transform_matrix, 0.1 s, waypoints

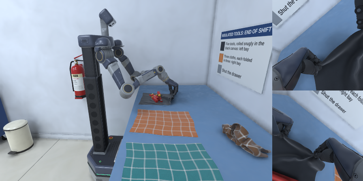R 580 -94 900, 5 8 -100, 100 6 5, 0, tips 16 48 124, 23 56 127, 4 48 126, -12 47 122, -28 49 110. L 605 79 836, 1 -7 -100, -100 10 -1, 0, tips 15 -38 125, 22 -51 126, 4 -50 125, -13 -47 121, -27 -49 109. Base. Camera 420 -1226 1282, -12 95 -30, 99 11 -4
right matrix: -0.067 0.997 0.048 0.580 0.995 0.064 0.077 -0.094 0.074 0.053 -0.996 0.900; gripper: 0.000; thumb: 0.016 0.048 0.124; index: 0.023 0.056 0.127; middle: 0.004 0.048 0.126; ring: -0.012 0.047 0.122; little: -0.028 0.049 0.110
left matrix: -0.097 -0.995 0.007 0.605 -0.993 0.096 -0.073 0.079 0.072 -0.014 -0.997 0.836; gripper: 0.000; thumb: 0.015 -0.038 0.125; index: 0.022 -0.051 0.126; middle: 0.004 -0.050 0.125; ring: -0.013 -0.047 0.121; little: -0.027 -0.049 0.109
base: 0.000 0.000 0.000

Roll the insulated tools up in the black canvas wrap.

right matrix: -0.067 0.997 0.048 0.580 0.995 0.064 0.077 -0.094 0.074 0.052 -0.996 0.900; thumb: 0.019 0.079 0.109; index: 0.019 0.032 0.117; middle: 0.005 0.039 0.121; little: -0.028 0.050 0.110
left matrix: -0.096 -0.995 0.007 0.604 -0.993 0.096 -0.073 0.080 0.072 -0.014 -0.997 0.843; thumb: 0.017 -0.056 0.119; index: 0.020 -0.040 0.122; middle: 0.004 -0.047 0.123; ring: -0.013 -0.048 0.121
